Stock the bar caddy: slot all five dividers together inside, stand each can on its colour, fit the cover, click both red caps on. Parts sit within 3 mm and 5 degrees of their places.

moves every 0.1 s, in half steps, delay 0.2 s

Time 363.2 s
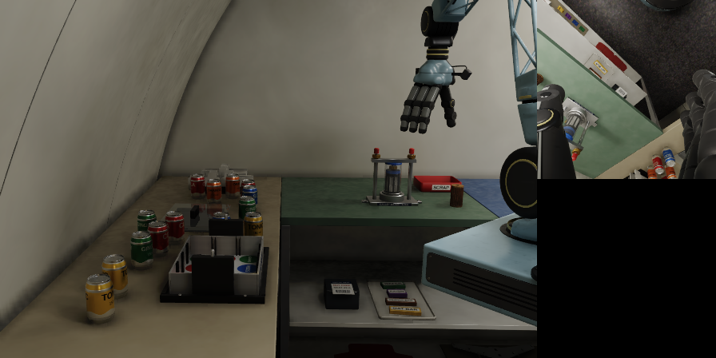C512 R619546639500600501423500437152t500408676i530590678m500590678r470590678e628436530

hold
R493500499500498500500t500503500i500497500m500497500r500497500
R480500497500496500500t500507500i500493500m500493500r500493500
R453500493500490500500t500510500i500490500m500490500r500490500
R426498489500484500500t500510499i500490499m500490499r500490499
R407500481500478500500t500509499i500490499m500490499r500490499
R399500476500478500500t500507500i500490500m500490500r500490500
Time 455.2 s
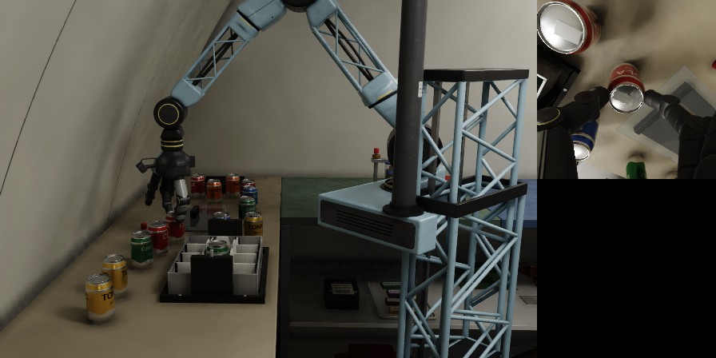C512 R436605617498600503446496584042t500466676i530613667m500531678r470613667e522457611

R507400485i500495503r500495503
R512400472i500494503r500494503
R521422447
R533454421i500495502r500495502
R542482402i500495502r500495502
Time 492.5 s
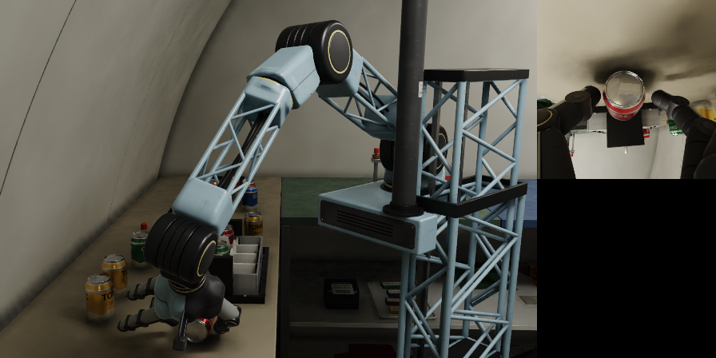C512 R468620481498576565401490509065t500455676i530625657m500543678r470625657e523499513

Rt500511500m500490500
Rt500512500m500489500
Rt500512500m500501500
Rt500502499i500499501m500494498r500499501
Rt500504498i500493506m500486496r500494505
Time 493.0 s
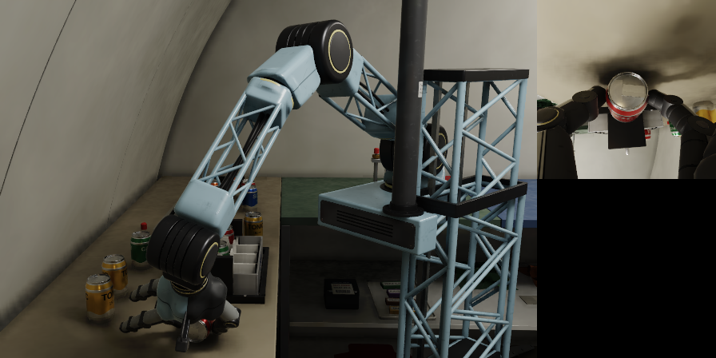C512 R469621481498576565401490509048t500464676i530625657m500536679r470625657e523499513

Rt500506497m500478494r500493506
Rt500509497i500492506m500482496r500492506
Rt500511497i500492506r500492506
R501490501497500500500t500512497i500492506r500492506
R501474501493500501500i500492505r500492505
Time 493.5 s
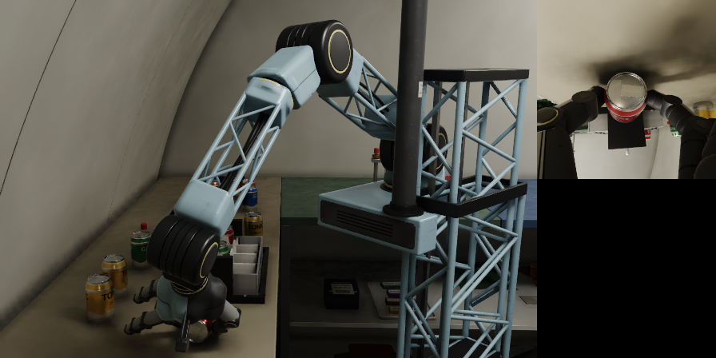C512 R469621481498576565401490509047t500463676i530616664m500533677r470616664e523499513

R500462503484500501500i500492505r500492505
R501462507473498501500i500492505r500492505
R501466507465498501500i500492505r500492505
R503470509459498501500i500493504r500492504
R501476507459498501500
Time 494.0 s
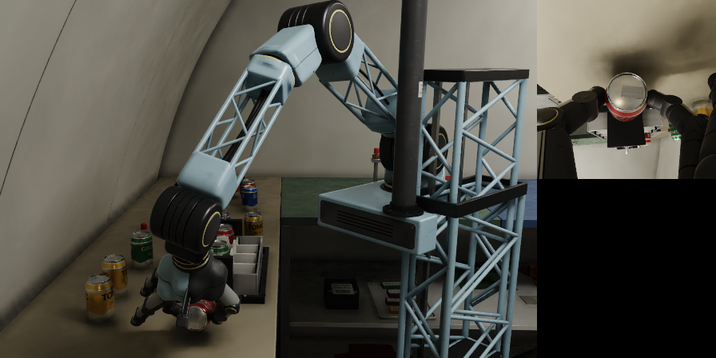C512 R469615482497584554401490509047t500463676i530604672m500534677r470604672e524490519

R500478508459500501500
R500478508459500501500i500498501r500496501
R501478510459500501500
R501482510459498501500
R501486507458498502500
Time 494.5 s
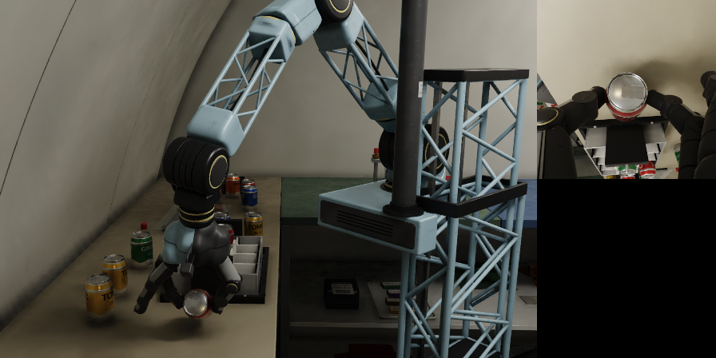C512 R469610483495597522401493511047t500463676i530598675m500534677r470595676e526471538

R501492507456500500500
R503496509458500499500
R501502510459500501500
R501504507462500501500
R503504506465500501500
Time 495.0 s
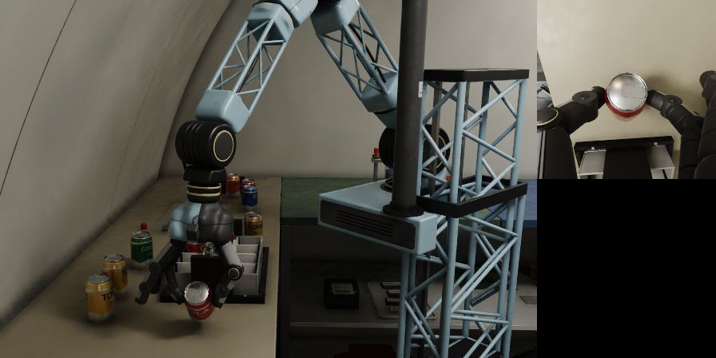C512 R469607484494599487401496512047t500463676i530598676m500534677r470594676e526461559

R500502506467500501500
R500504506470500501500
R501504504470500501500
R503506506470500501500
R503506506470500501500
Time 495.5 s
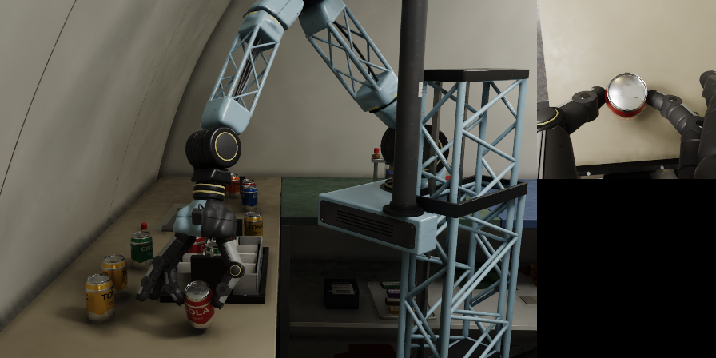C512 R469608484492591460401497513047t500463676i530597676m500534677r470594676e519460577

R501504504469500499500
R501504504467500501500
R500504506467500501500
R501504504473500501500
R501502501479500501500
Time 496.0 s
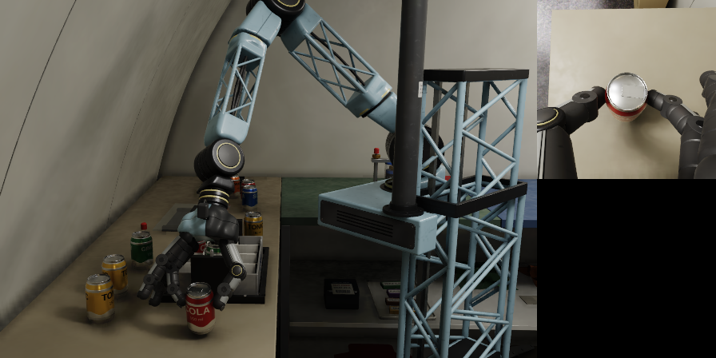C512 R469608485490578439401498514047t500463676i530597676m500534677r470594676e506470601

R501500499486500500500
hold
hold
hold
hold
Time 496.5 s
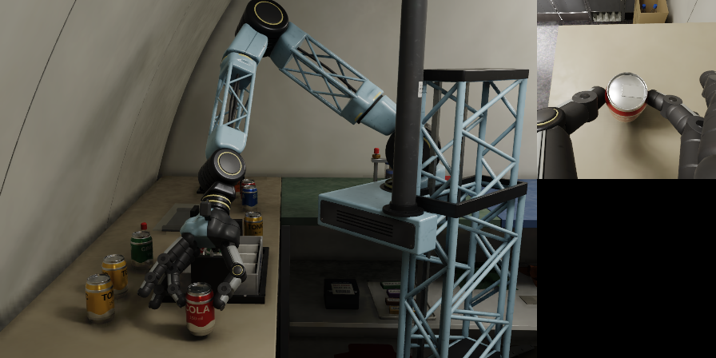C512 R469608485490570429401500514047t500463676i530597676m500534677r470594676e498482617

R501504501497500500500
R501510501494500500500
R501516501490500501500
R500518500490500501500
R501516501493500501500
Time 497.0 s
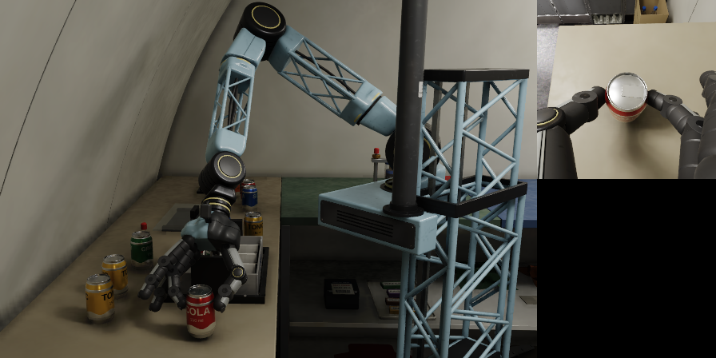C512 R469610485490568428401500515047t500463676i530597676m500534677r470594676e496484619

R499510501494500503500t500508498m500488497
Rt500503500m500496500
Rt500499500m500501500
hold
Rt500499500m500501500
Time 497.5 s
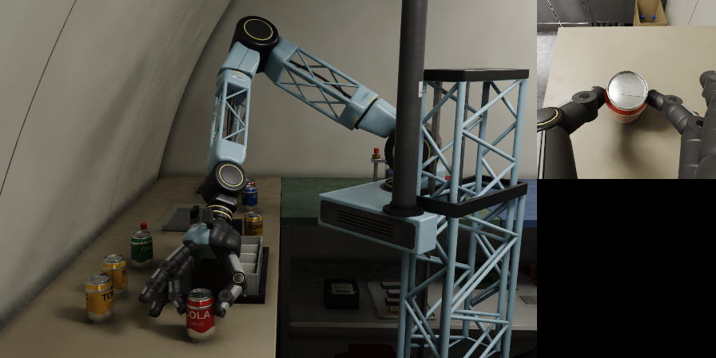C512 R469612485489564424401500514048t500463676i530597676m500535678r470594676e492492625

R500498500504500499500t500499500
R500496500511502497500t500497500i500503498m500503500r500504498
R500492497520502498500t500493500i500511494m500507500r500512494
R500488497527502496500t500492500i500516490r500516491
R500486497531502498500t500495500i500516489m500505500r500520488
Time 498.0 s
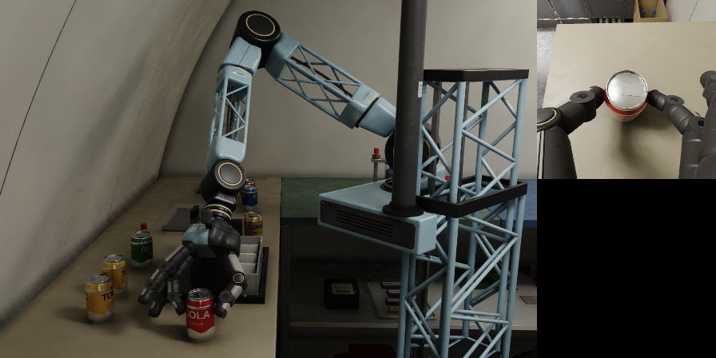C512 R469612485489568427401500515054t500460676i530599675m500537678r470596675e493489622

R500484497531502498500i500514489r500514491
R500484497533502496500i500511491r500510493
R499486499533502496500r500508494e569436390
R499484496534502498500i500504497e563450398
R499486496534504498500r500504497e559464405
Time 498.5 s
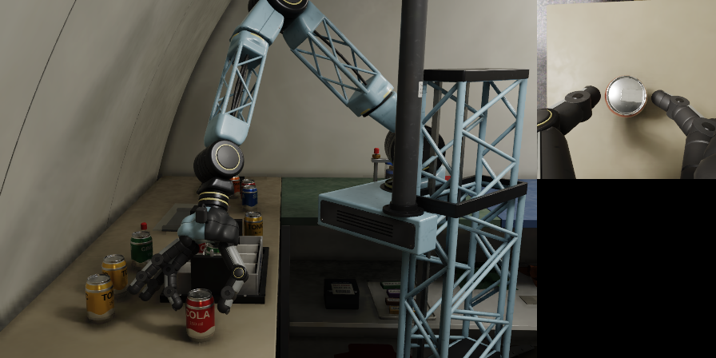C512 R469610485491584446401500516065t500454676i530621659m500543678r470619661e508468596

R499484496535504497500i500502499e553474408
R499486496538502497500e543484412
R497484497541502497500
R499486496541504497500t500503500m500497500
R500486494540504495500i500499501
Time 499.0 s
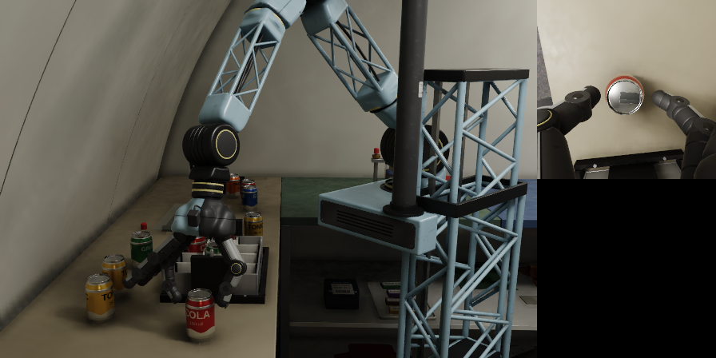C512 R469607484493596473402498518066t500454676i530625656m500543678r470625657e520460574

R500490497534502495500t500506499i500497503m500491499r500497502
R499494499526502498500t500502500i500499500m500498500r500500499
R499496499516502499500t500504500i500499500m500496500r500500499
Rt500500501i500502498m500502501r500502498
hold
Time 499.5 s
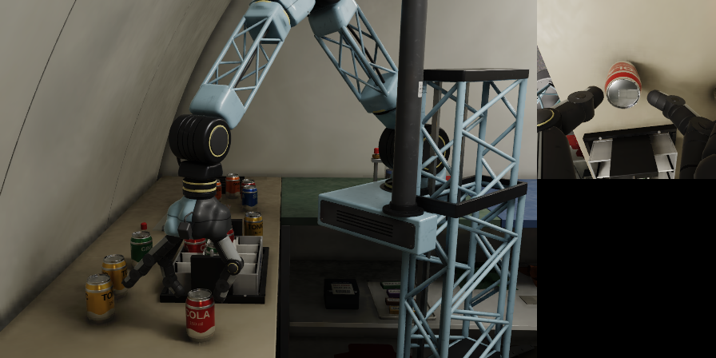C512 R469604484496600499402497520056t500458675i530622659m500538677r470623658e525462558

Rt500499500r500501500
R503500500
hold
hold
R501504499
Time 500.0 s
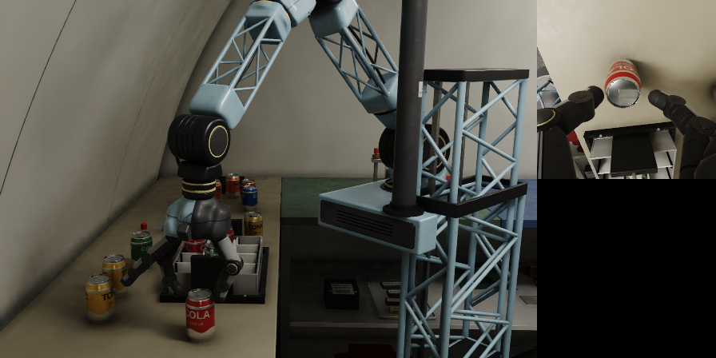C512 R469604484497600501402496520057t500459676i530625657m500539678r470625656e525462556

R504508496t500502500m500498500
R506510494500502500500t500505500m500495500
R506508494t500508500m500491500
Rt500511500m500489500
Rt500512500m500489500
Rt500501500i500499501m500496499
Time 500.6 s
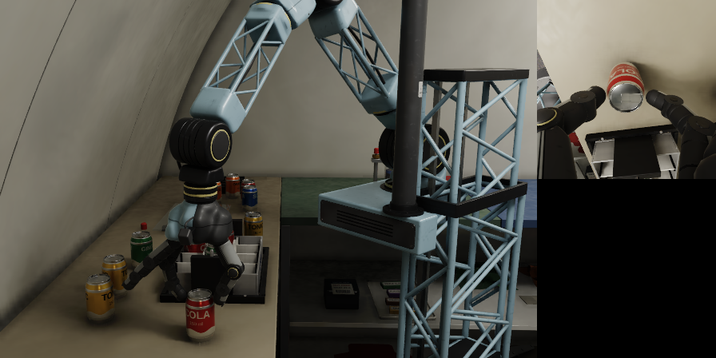C512 R470606483497600501402496521049t500462676i530625657m500534678r470625657e525463555

Rt500504498i500495504m500490496r500497502
Rt500508497i500493506m500484495r500493506
Ri500492506r500493506
Rt500511497i500492506m500484496r500492506
R500494500i500492506r500492506
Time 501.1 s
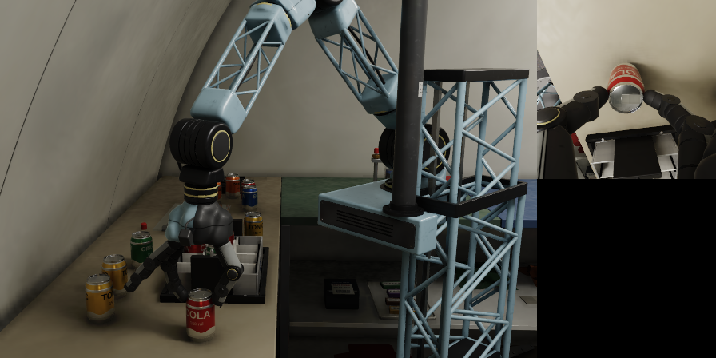C512 R470606483497600501402496521044t500465676i530621660m500532678r470621660e525463555

R501480501i500492505r500492506
R501458510i500492505r500492505
R502434528i500492505r500492505
R503422552i500492505
R503422572i500492504r500494503
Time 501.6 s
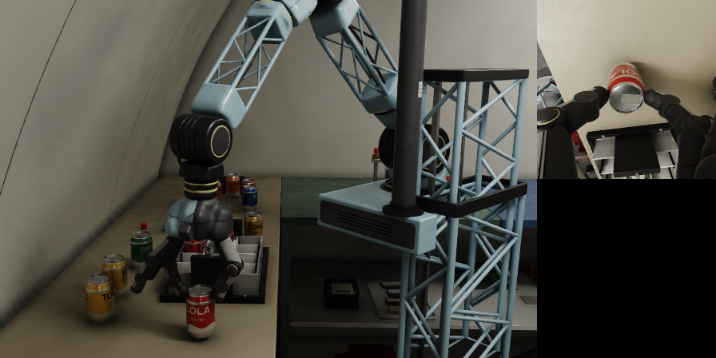C512 R470603483497600501402496521043t500465676i530608669m500532678r470609669e526461557

R504428582i500492504
R504430585i500494503r500496502
R504430585r500495502
R504430585
R502438589
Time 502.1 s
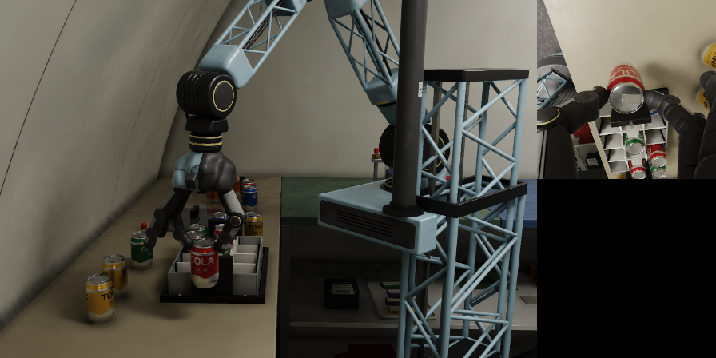C512 R471584500496600501402496521043t500465676i530597675m500532678r470600674e538449571

R504450596r500498501
R504472599
R505498598
R504530576
R500558547
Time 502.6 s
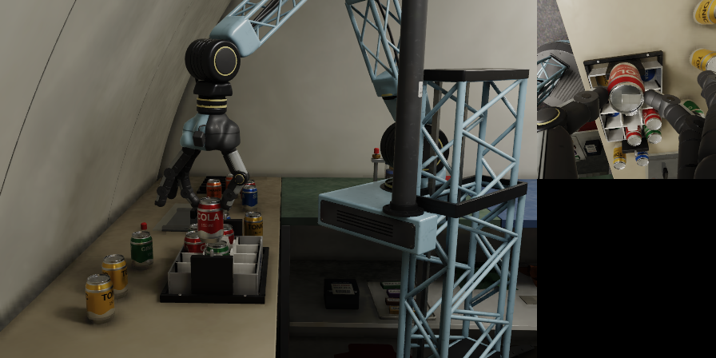C512 R471571523496600501402496520043t500465676i530595676m500532678r470595676e552440584

R501568521
R500556506
R501532501
R503512500500502500500
hold
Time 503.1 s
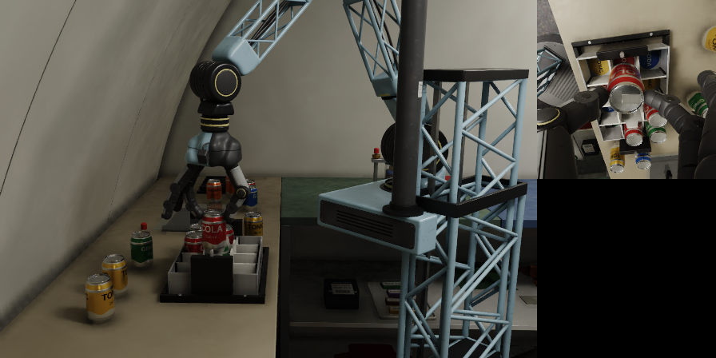C512 R472583535497600501402496521043t500465676i530595676m500532678r470595676e549441586

R500498500
hold
hold
hold
R500512500
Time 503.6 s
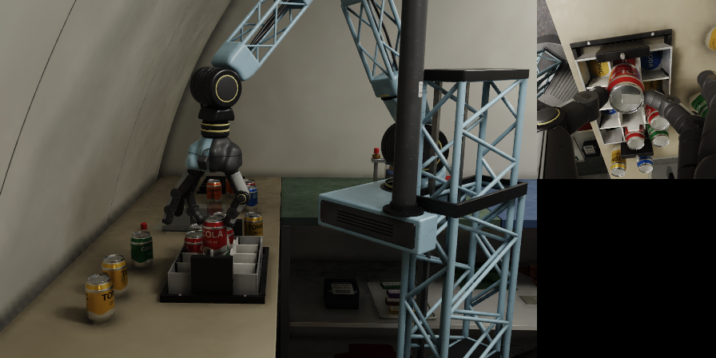C512 R472585535497600501402497521043t500465676i530595676m500532678r470595676e548442585

R500528500501498501500
R500554500
R500570500501500501500
R500574500
R500566500
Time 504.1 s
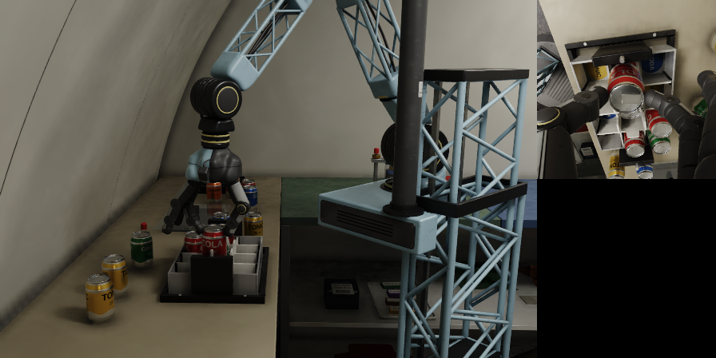C512 R472592535496600502402496521043t500465676i530595676m500532678r470595676e545444584

R501546501
R501528501t500508498m500488497
Rt500503499m500496499
Rt500499500m500501500
hold
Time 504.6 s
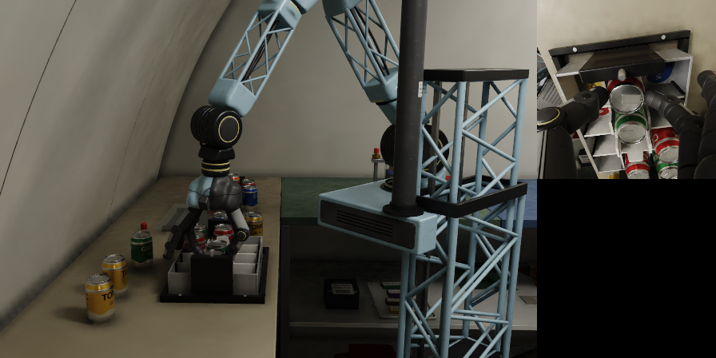C512 R472605535496600502402496521044t500465676i530595676m500532678r470595676e535449580

R500500500t500499500
Rt500499500m500501500
Rt500497500m500503500
Rt500496500
R500492500t500497500
R500476500t500499500i500514492r500514492
R493456496t500498500i500517491m500502500r500517491
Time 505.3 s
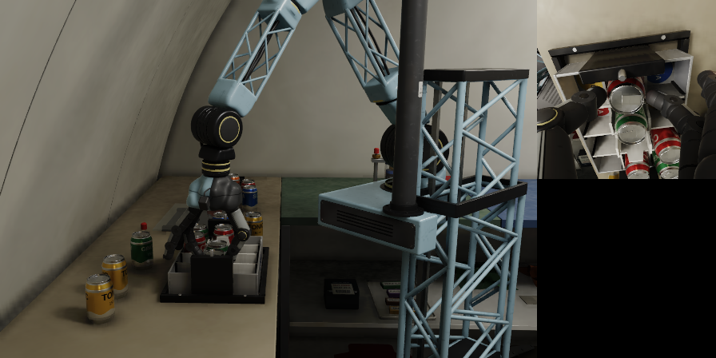C512 R472605535496600502402496521051t500462676i530595676m500536678r470595676e535449580

R480438488499498501500t500499500i500517490r500516490
R457438472t500499500i500515489r500515489
R432450458500498503500i500513490r500513490
R412476446501496501500
R405496441500496503500i500505496r500505496
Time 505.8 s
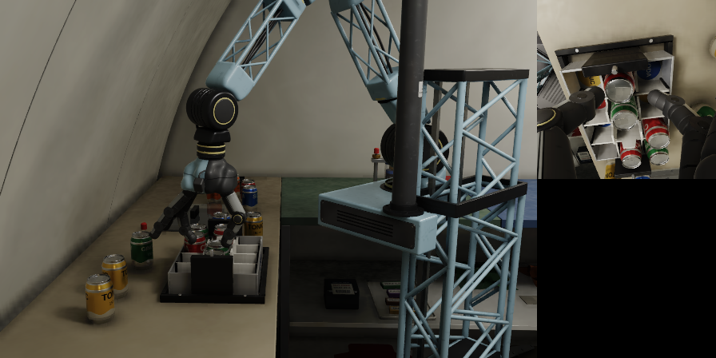C512 R468594532495600501402495520055t500460676i530615665m500538678r470614665e540446582

R404508443500496503500
R404512443498496504500
R404514440500496503500
R405514441498496504500
R405512441498496504500
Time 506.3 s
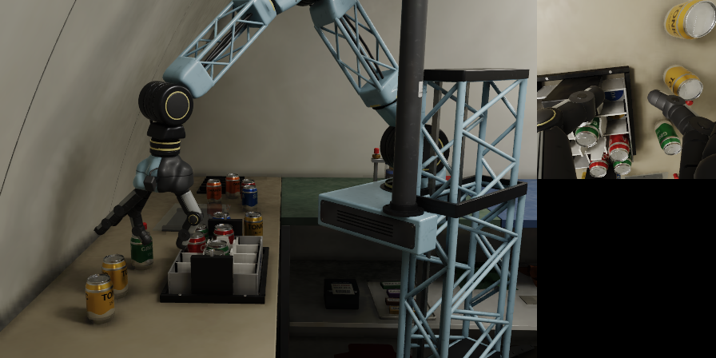C512 R445592518494600502402494517055t500460676i530625657m500538678r470624657e524457575

R409512443500496506500
R422510453500496506500
R444508465
R469502482
R487500493
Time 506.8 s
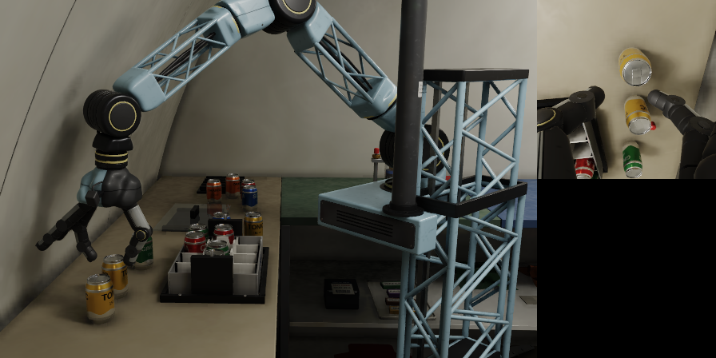C512 R422596504492600502401492514055t500460676i530625657m500538678r470624657e509472566

hold
hold
hold
R503508500499500496500
R504520499499498493500
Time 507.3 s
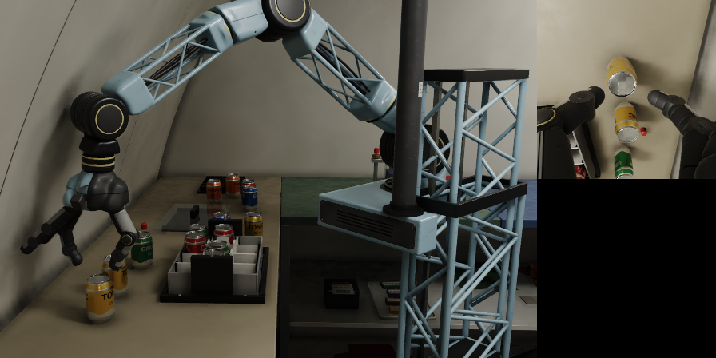C512 R417596501491600501401491513055t500460676i530625657m500538678r470624657e507476564

R503536500500500492500
R501544499500500492500t500501500m500498500
R501540499t500505500m500494500
R500530500t500508500m500491500
Rt500511500m500489500
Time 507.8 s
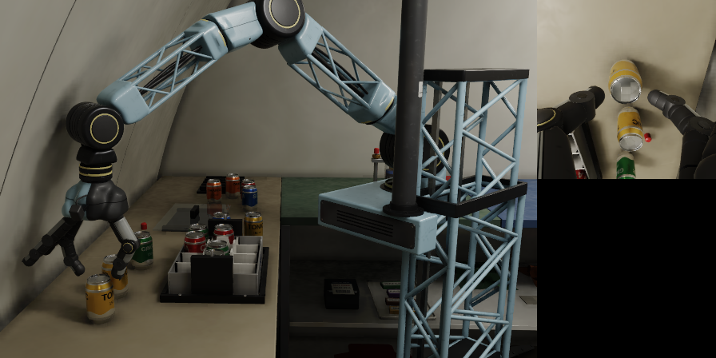C512 R418602501496600501401496513055t500460676i530625657m500538678r470624657e503480564

Rt500512500m500498500
Rt500501499m500495498
Rt500503498i500497503m500488496r500495504
Rt500506497i500492506m500481494r500493506
Rt500508498i500492507m500483496r500492506
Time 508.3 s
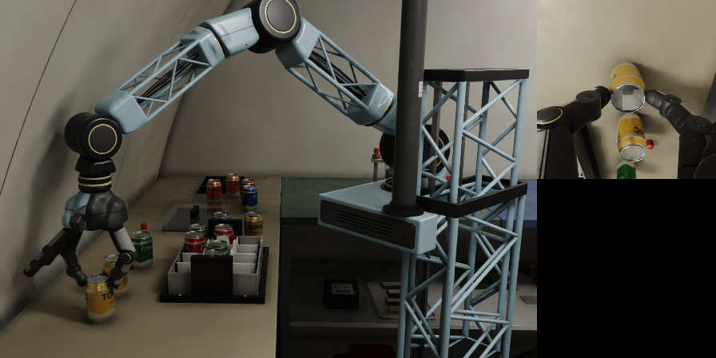C512 R418606501497600501401497513044t500467676i530625657m500534679r470624657e502482563

Rt500510498i500492506r500492506
R501492501500500503500i500492506r500492506
R503478500i500492506m500485496r500492505
R507452504500496508500i500492505r500492505e522468515
R512422513500492511500i500494504r500492505
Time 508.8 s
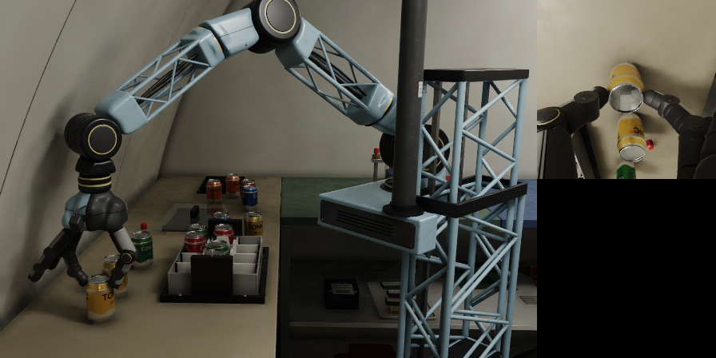C512 R418606501496600501401496513042t500465676i530613666m500531678r470613666e502481563

R519402526501488513500r500492505
R529398536501482507500i500496502r500492504
R537420547503474500500
R544452560503468494500r500495502
R551478568503464492500i500497502r500496502
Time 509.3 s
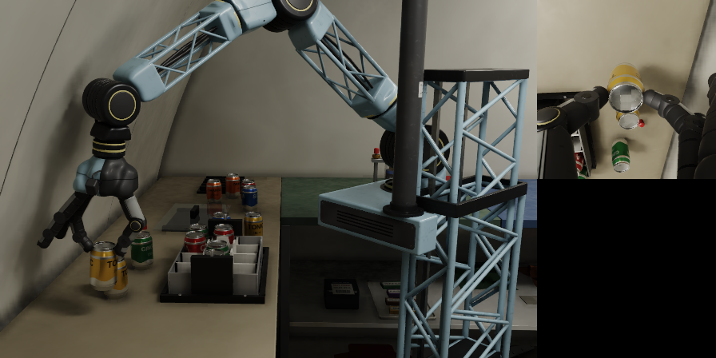C512 R422587505488599500401488505042t500465676i530605672m500531678r470600674e512468570

R551494568502462490500i500496502
R549498569500462489500
R551502570500464489500
R554504570500464492500
R554506570502462496500i500498500
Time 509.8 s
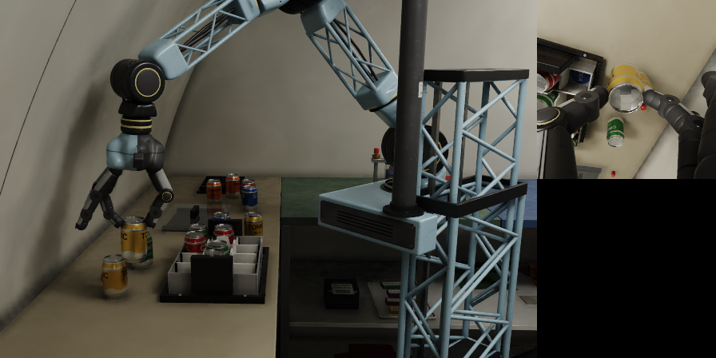C512 R433581521493600499404493474042t500465676i530599675m500531678r470595676e521458584

R555508572503462497500
R554508570501462499500i500497501
R554510570500462497500
R552510569500462497500
R544508558500468497500
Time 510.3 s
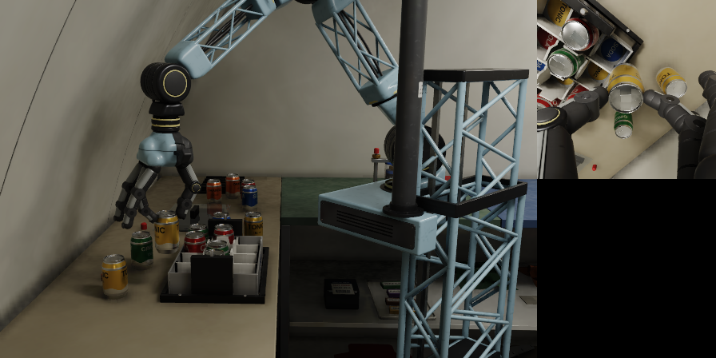C512 R447583539496600498417496444042t500465676i530596676m500531678r470594677e530451596

R532504542501478499500
R516500523500488500500
R507500510
hold
hold
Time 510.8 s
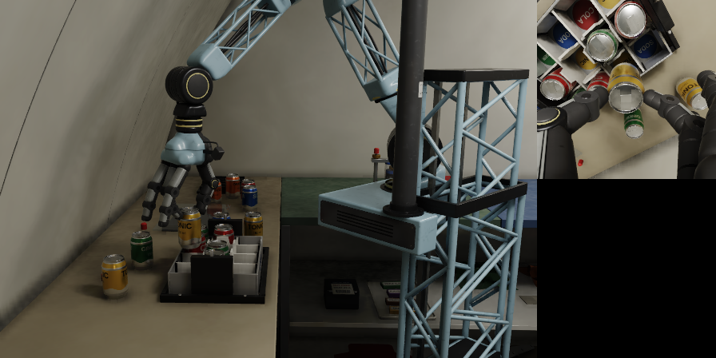C512 R456585551497600497433496426042t500465676i530594676m500531678r470594677e537447603

hold
R499512499
R500528497501500501500
R500554497
R501570499
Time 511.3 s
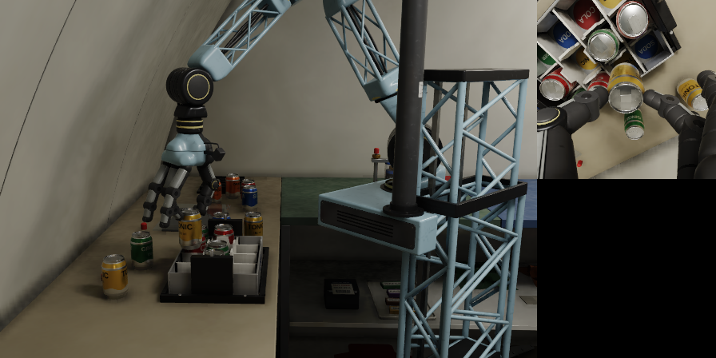C512 R456586551497600497433496426042t500465676i530594676m500531678r470594677e537447603

R500574503
R500564500
R500544500
R501526499t500507498m500489497
R501510501t500502499m500496499
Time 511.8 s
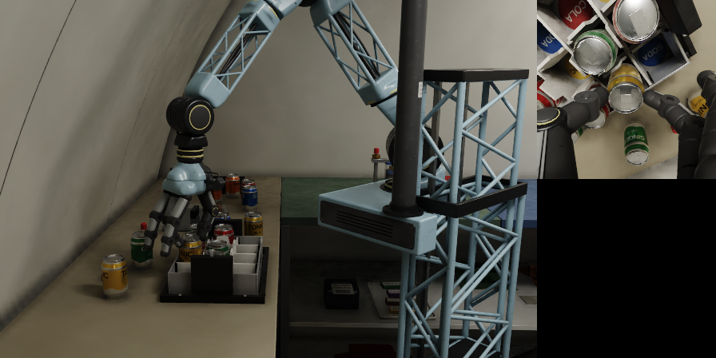C512 R456603551497600498433497426042t500465676i530594676m500531678r470594677e527453602

Rt500499500m500501500
hold
Rt500499500
Rt500499500m500501500
Rt500497500m500503500
Rt500496500
R500492500t500497500
R500478500t500499500i500514493m500501500r500514493
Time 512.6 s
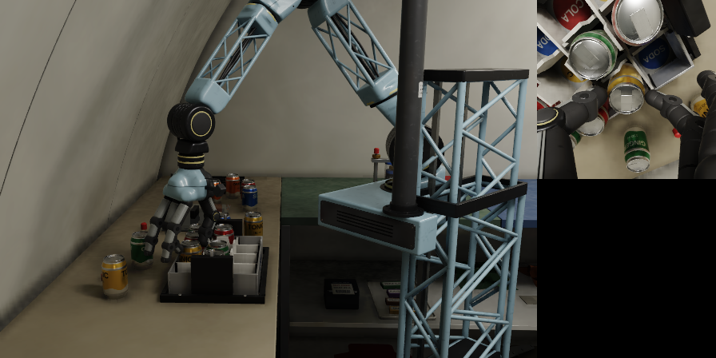C512 R456605551497600498433496426049t500463676i530594676m500535678r470594677e525454601

R500464508t500499500i500517491m500502500r500517491
R501454524500502500500i500520488r500517490
R502458548500504500500i500516489r500515489
R503472572499506499500i500512490r500513490
R501488576500506497500i500507494r500510492
